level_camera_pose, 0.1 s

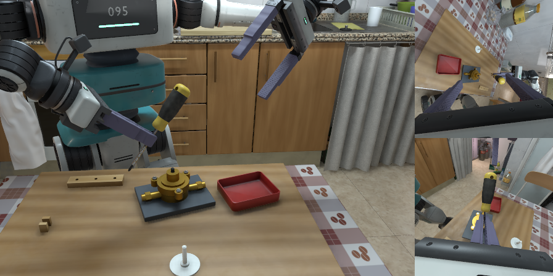R -116 297 595, 67 64 38, 49 0 -87, 5. L 95 193 680, -60 66 -45, -47 -74 -47, 128. Base. Camera 484, 0 45 89, 100 0 0
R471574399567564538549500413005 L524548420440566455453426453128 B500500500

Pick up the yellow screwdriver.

R471574399567564538549500413000 L515545417439568459448427456128
